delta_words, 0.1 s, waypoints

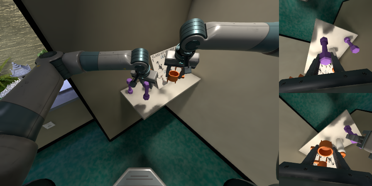R 188 344 451, 10 90 42, -97 0 23, 57. L 50 434 467, 19 90 40, -90 0 43, 40. Base. Head 0 47. Camera 1505, 0 73 68, 100 0 0

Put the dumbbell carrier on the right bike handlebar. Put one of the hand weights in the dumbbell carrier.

R left 10 up 36 near 27 tipnear 1 ccw 8 close 10 L left 24 up 36 near 9 cw 1 close 10 B500499500
